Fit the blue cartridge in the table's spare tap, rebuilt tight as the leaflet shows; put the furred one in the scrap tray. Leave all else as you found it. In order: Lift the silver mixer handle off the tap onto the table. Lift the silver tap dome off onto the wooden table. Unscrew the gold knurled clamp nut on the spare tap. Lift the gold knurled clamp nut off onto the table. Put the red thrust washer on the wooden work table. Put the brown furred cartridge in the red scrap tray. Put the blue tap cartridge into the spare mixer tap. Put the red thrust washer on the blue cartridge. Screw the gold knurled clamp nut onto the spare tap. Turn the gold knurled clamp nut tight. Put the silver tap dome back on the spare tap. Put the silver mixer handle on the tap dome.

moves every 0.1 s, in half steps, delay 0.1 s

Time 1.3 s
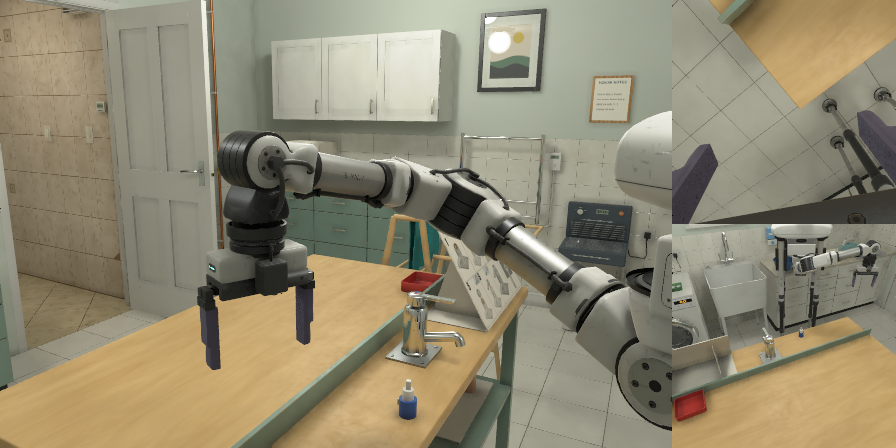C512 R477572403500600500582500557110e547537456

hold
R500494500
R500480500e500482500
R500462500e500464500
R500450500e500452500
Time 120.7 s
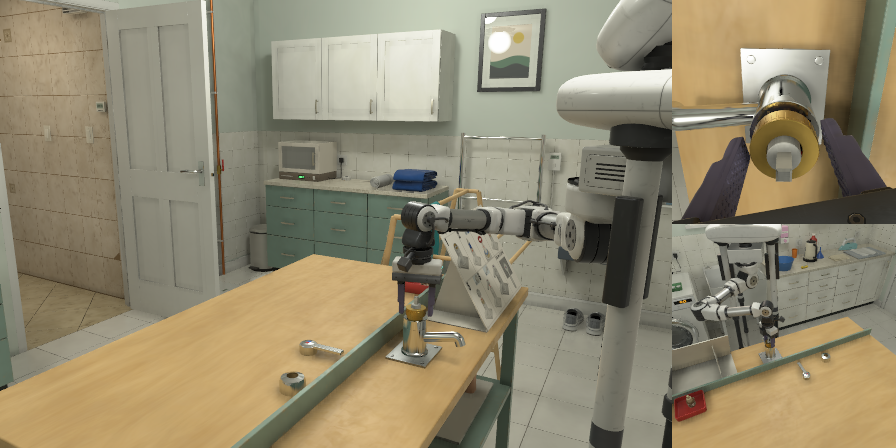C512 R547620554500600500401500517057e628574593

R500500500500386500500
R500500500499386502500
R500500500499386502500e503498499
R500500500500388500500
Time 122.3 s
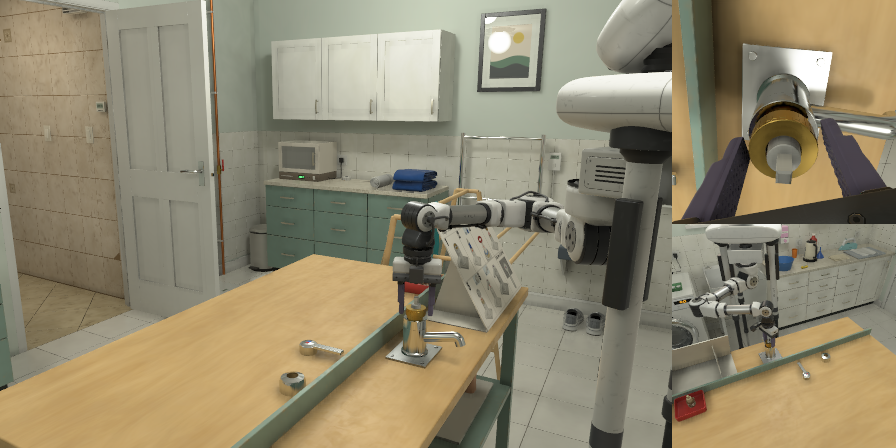C512 R547620554500600500599500490057e628568594

R500500500500388500500
R500500500500386500500e504500502
R500500500500386500500
R500500500500394500500
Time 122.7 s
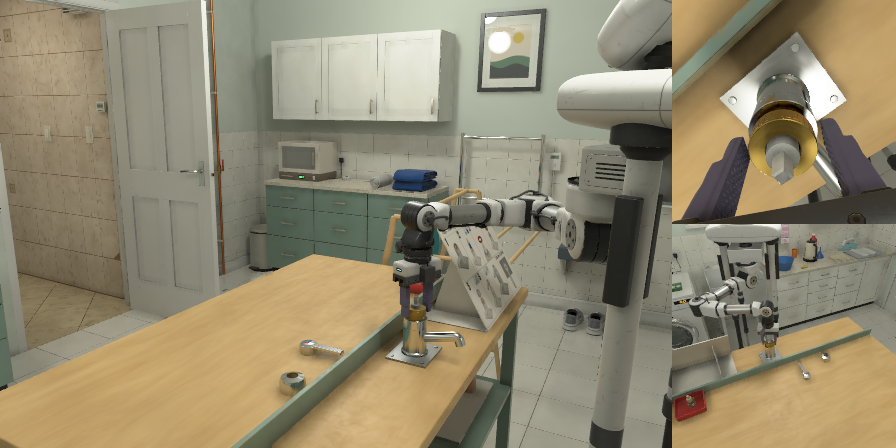C512 R547620554500600500576500565057e628567594

R500500500500432500500
R500500500500472500500
R500500500
R500500500500500500460
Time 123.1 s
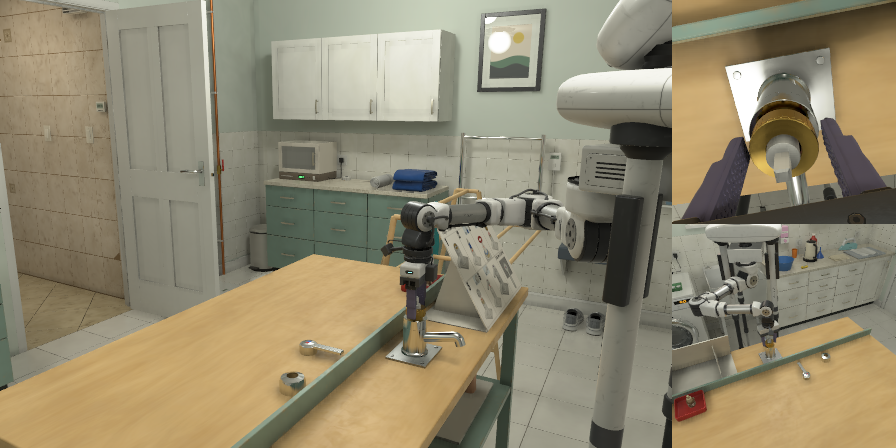C512 R547620554500600500544500590057e628566594

R500500500500500500460
R500500500500500500460
R500500500500502500460
R500500500500502500490
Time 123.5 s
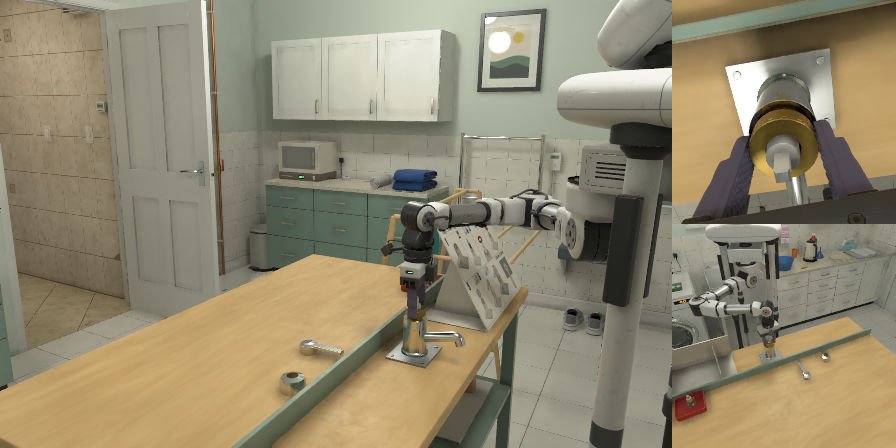C512 R547620554500600500544500590047e628566594

R500500500500500500490
R500500500500506500490
R500500500500544500500
R500500500500586500500
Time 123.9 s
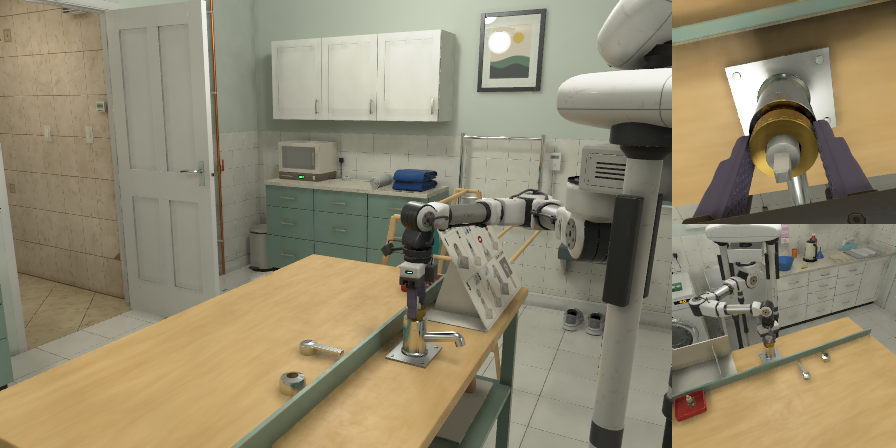C512 R547620554500600500548500587046e628566594

R500500500500610500500e498508499
R500500500500614500500
R500500500500614500500
R500500500500612500500e501508498
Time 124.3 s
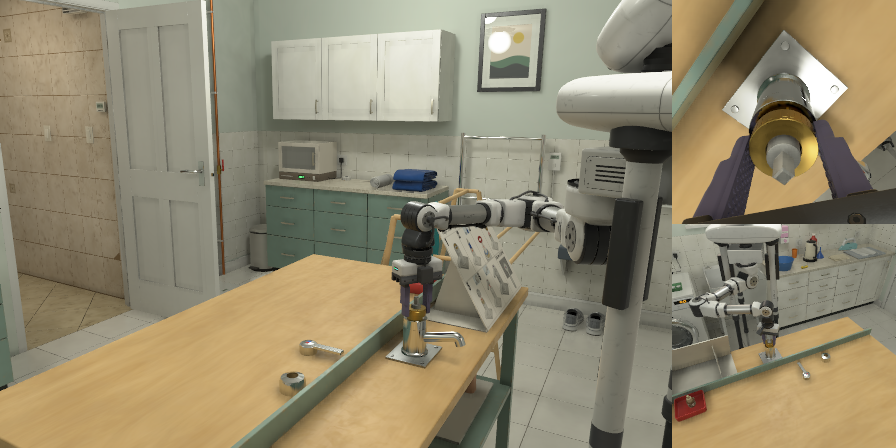C512 R547620554500600500595500530046e628567594

R502500501501612498500
R502500501501614498500
R502500501499614497500
R502500501499614497500
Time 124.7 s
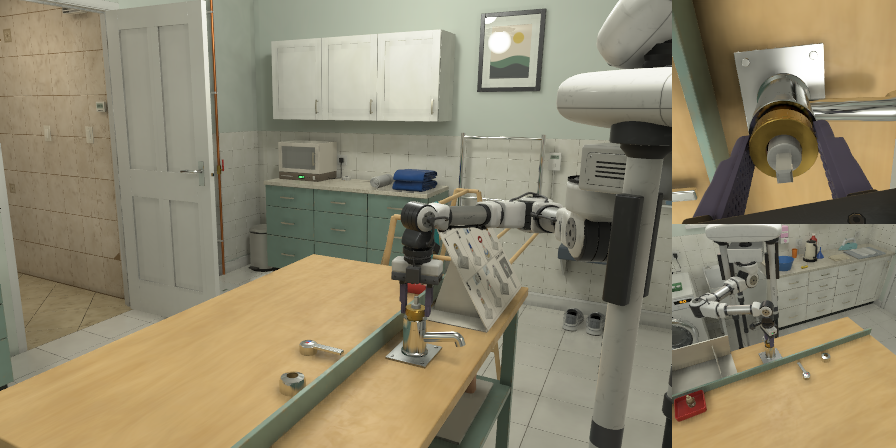C512 R547620554500600500588500453046e628568594

R502500501499614497500e500512500
R502500501499614497500
R502500501499614497500
R503500499499614497500
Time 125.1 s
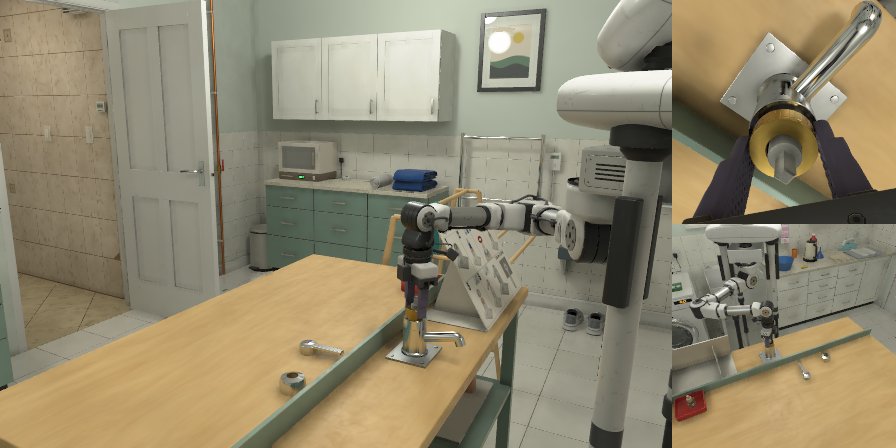C512 R547620554500600500527500404046e628570594

R503500499498614499500
R503500499498612499500e501512498
R503500499498612499500
R503500499498614499500
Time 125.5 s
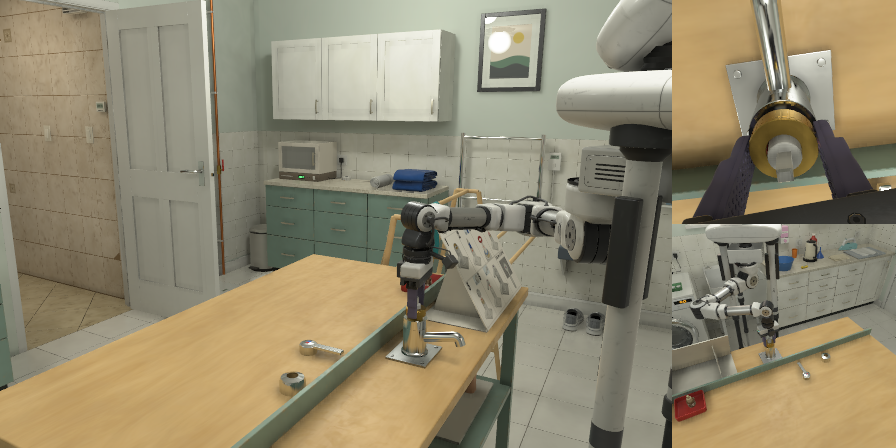C512 R547620554500600500450500414046e628571594

R501500498498614499500
R501500498498614499500e501516498
R501500498498614499500
R501500498498614499500
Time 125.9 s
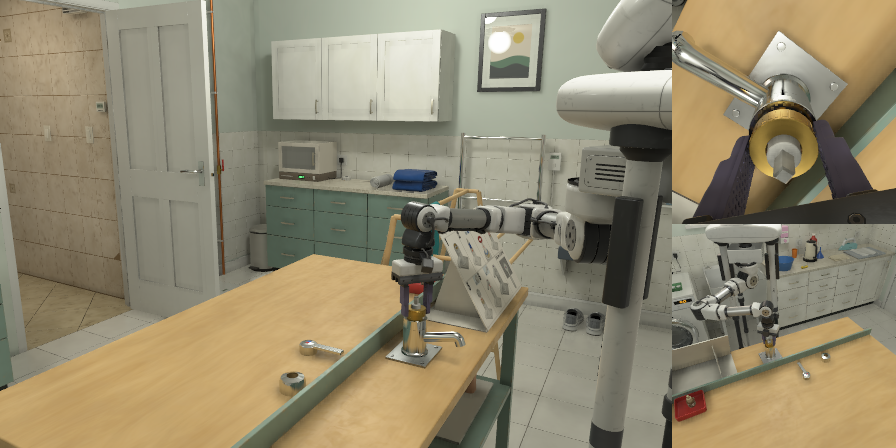C512 R547620554500600500403500477046e628573593

R501500498498612499500
R501500498498606499500
R501500498498568499500
R501500498498528499500
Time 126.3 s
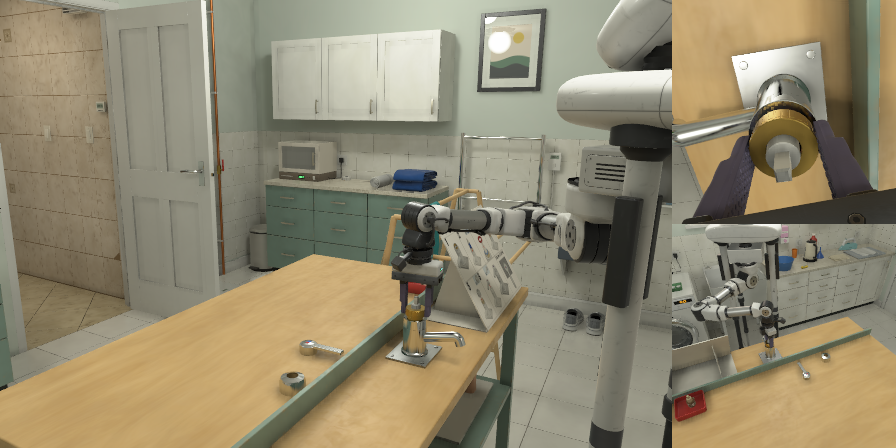C512 R547620554499600500413499550046e628574593

hold
hold
R501500498498500499511
hold
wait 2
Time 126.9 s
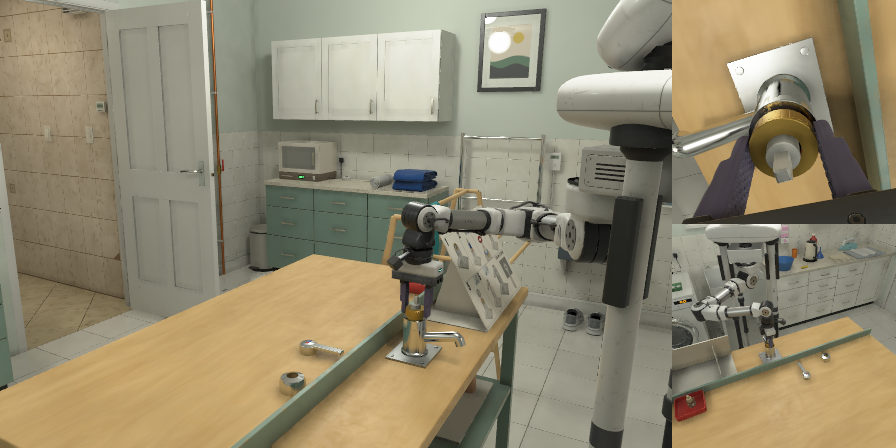C512 R547620554499600500416499554046e628575593

hold
hold
R499500502500492500500
R500500500500456500500e500502500
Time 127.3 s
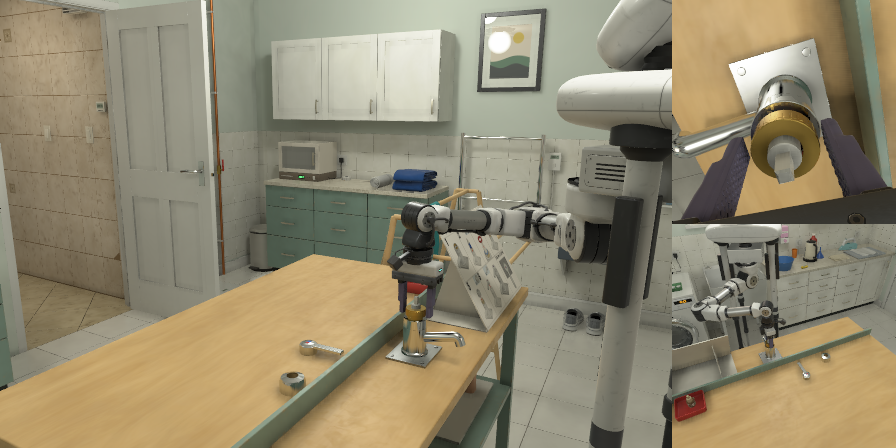C512 R547620554500600500416500554057e628575593

R500500500500414500500
R500500500500392500500
R500500500500386500500
R500500500499386502500e502494501
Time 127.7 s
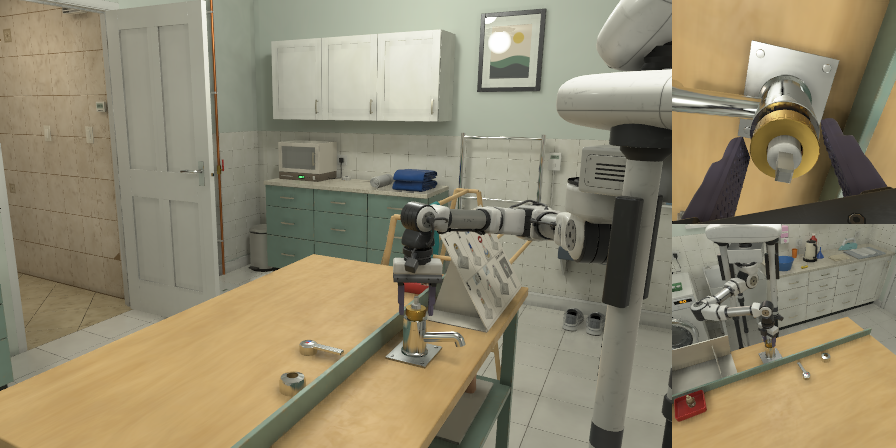C512 R547620554500600500400500498057e628574593

R500500500499386502500
R500500500499388502500
R500498500500386500500
R500500500500386500500e499494502
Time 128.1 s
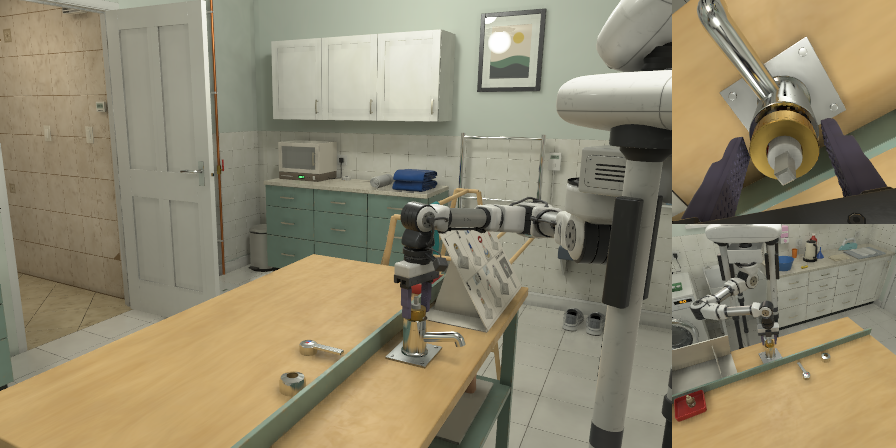C512 R547620554500600500432500426057e628572593

R500500500499386502500
R500500500499388502500
R500498500499388502500
R500500500500386500500e502500501
